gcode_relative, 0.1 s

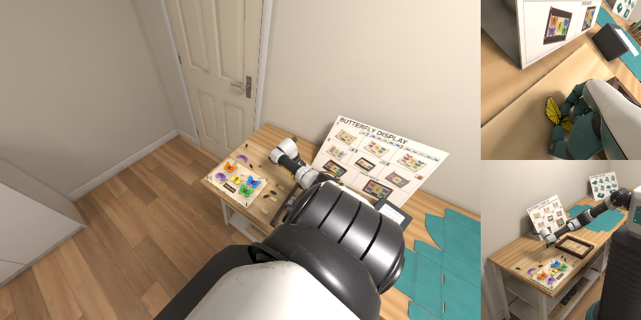R 181 -655 5, 0 0 -100, -94 -35 0, 8, tips 17 30 107, 18 63 107, 6 43 74, -10 40 66, -22 39 60. Base. Head -46 49. Camera 45 -62 739, 46 -47 -75, -72 -70 0

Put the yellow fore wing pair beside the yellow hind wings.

G91 G1 X0.0 Y0.0 Z0.0 A0.0 B0.0 C0.0 S4.7
M100 (thumb) -0.3 1.2 0.0
M100 (index) 0.1 -0.9 -0.5
